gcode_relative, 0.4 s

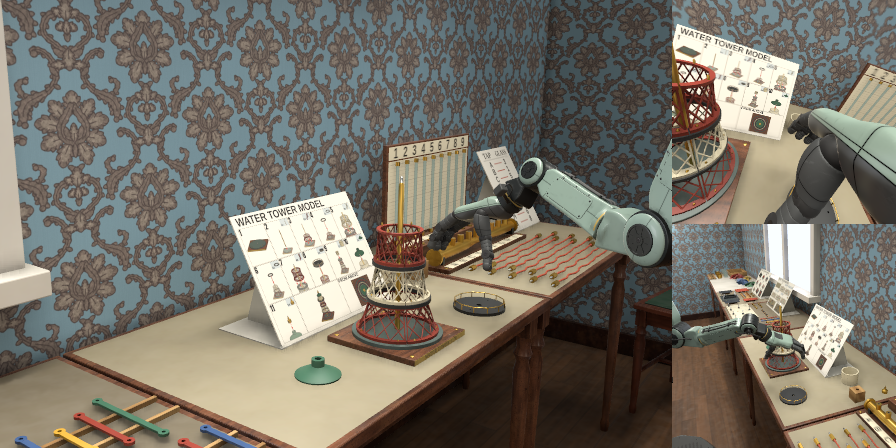R 642 -196 916, 18 28 -94, 95 -30 10, 115, tips 20 -31 137, 27 137 141, 5 138 142, -16 138 138. Base. Camera -58 1256 1348, 57 -79 -22, -81 -59 1

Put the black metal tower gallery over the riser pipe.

G91 G1 X-9.1 Y-66.4 Z-58.9 A2.6 B4.4 C-5.9 S115.2
M100 (thumb) 0.0 4.6 2.5
M100 (index) -0.1 -2.1 0.7
M100 (middle) 0.0 -2.1 0.6
